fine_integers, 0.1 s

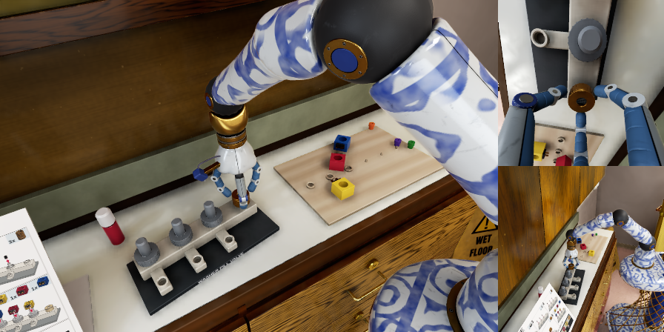R 570 -12 71, 0 0 -100, 76 -65 0, 48, tips 0 -32 147, 28 16 147, -27 16 147. Base. Camera 198 358 562, 53 -58 -62, -78 -61 -9
57045,-1212,7102,28531,13040,19,4796,0,-3238,14686,2790,1566,14693,-2739,1569,14657,0,0,0

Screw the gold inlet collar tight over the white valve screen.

57090,-1260,7089,25000,18967,46,4853,0,-3251,14679,2803,1567,14687,-2746,1578,14651,-10,10,0
